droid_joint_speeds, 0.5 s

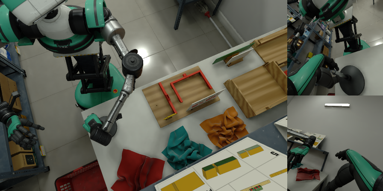R joints 70 67 -72 112 -135 -9 -131, 562 -95 1044, 42 74 -52, 54 26 80, 96, tips 15 -12 123, 21 106 124, 4 106 125, -13 107 122, -28 104 102. L joints 95 31 -84 62 121 -104 -104, 524 153 953, 0 0 -100, 76 65 0, 12, tips 13 -32 124, 23 -59 125, 5 -60 124, -10 -43 55, -22 -42 51. Torso joints 230. Base. Camera 687 363 1791, -33 3 -94, 9 100 0

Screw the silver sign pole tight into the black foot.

[0.01, 0.00, 0.00, 0.00, 0.00, 0.00, 0.01, 0.00, 0.000, 0.000, 0.000, 0.000, 0.000, 0.000, 0.000, 0.000, 0.000, 0.000, 0.000, 0.000, 0.000, 0.000, 0.000, 0.00, 0.65, -0.04, 0.88, -0.13, 1.12, 1.56, 0.73, 0.002, 0.008, 0.002, 0.000, -0.013, 0.002, 0.002, -0.014, 0.002, 0.000, 0.009, 0.013, 0.002, 0.006, 0.015, -0.001, 0.000, 0.000, 0.000]
